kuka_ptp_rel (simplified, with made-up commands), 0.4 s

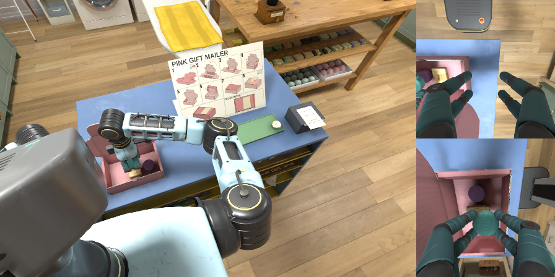R joints 65 18 -75 94 67 -99 -107, 440 -15 903, -1 -1 -100, -100 3 1, 27, tips 19 -21 130, 19 22 131, -19 23 131, -19 -23 131. L joints 58 45 -61 116 71 -104 -27, 420 159 937, 0 0 -100, 1 100 0, 46, tips 19 31 131, 19 -31 131, -19 -31 131, -19 31 131. Torso joints 709. Base. Camera -8 -121 1627, 52 -21 -83, -35 -94 2

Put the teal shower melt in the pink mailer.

R: PTP_REL {A1 1.92, A2 -9.91, A3 -0.62, A4 -10.89, A5 -0.58, A6 0.66, A7 -1.60}
R: GRIP(12.4)
L: PTP_REL {A1 0.05, A2 -0.13, A3 -0.04, A4 -0.01, A5 -0.03, A6 -0.08, A7 0.11}
L: GRIP(45.7)
